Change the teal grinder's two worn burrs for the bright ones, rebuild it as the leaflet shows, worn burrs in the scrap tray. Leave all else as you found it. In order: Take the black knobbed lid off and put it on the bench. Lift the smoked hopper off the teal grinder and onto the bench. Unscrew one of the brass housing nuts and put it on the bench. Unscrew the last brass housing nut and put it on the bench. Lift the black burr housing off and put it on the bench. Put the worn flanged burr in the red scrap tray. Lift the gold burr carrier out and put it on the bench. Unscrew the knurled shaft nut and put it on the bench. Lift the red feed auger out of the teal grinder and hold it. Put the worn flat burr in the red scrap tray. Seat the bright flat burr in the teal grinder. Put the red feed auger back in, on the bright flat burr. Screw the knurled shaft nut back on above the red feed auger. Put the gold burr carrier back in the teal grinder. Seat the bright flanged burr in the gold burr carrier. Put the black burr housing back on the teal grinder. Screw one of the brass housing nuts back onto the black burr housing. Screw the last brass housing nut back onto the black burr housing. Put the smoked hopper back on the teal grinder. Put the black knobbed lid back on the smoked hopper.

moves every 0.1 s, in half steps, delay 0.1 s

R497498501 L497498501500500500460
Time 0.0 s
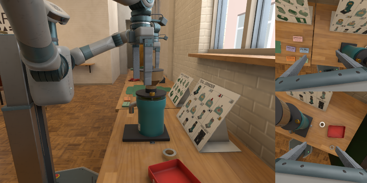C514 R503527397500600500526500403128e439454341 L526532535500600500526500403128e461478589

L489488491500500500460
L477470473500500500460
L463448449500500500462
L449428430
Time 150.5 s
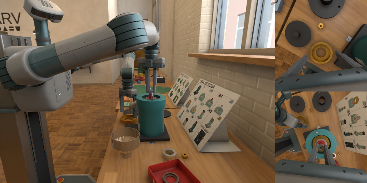C514 R516553459500600500587500450024e492487377 L483602503500600500565500424126e476499579

R499498497500654500500
R499498497500654500500e489464506
R499498497500654500500
R499498497500656500500
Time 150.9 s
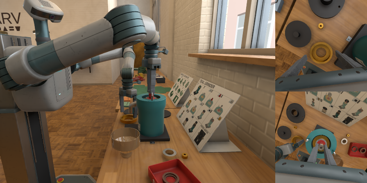C514 R516553459500600500522500402024e490482377 L483602503500600500565500424126e476499579

R499498497498656499500e486462512
R499498497498656499500
R499498497498656499500
R499498497498656499500e483456519
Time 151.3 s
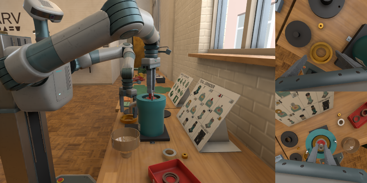C514 R516553459500600500442500418024e488476378 L483602503500600500565500424126e476499579

R499498497498640499500
R499498497498562499500
R499498497498472499510
R499498497500400500500e513530495
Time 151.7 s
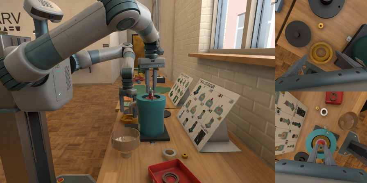C514 R516553459500600500403500477024e486470380 L483601503500600500565500424126e476499579

R499498497500364500500
R496498498500352500500
R496498498500348500500e518544493
R496498498500346500500
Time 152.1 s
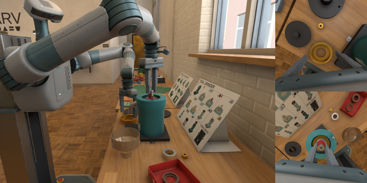C514 R516553459500600500432500426034e488475379 L483602503500600500565500424126e476499579

R498498499500344500500
R498500499500344500500e514540497
R498500499500344500500
R498498499500346500500
